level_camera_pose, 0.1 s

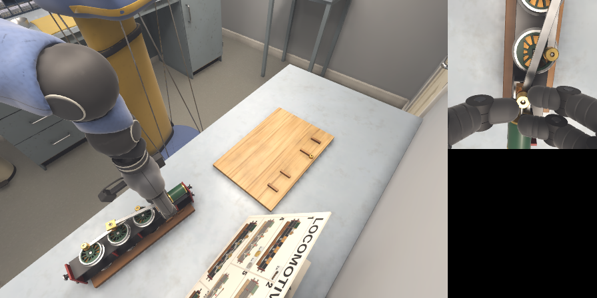R -178 516 243, 1 100 2, -66 -1 75, 2, tips 0 -15 159, 15 14 160, -15 6 158. Camera 633, -3 79 61, 100 3 0
R456629311501600502434499575002t500500500i500500500m500500500

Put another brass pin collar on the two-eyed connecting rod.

R455629311501600502434499575006t500498500i500502500m500502500
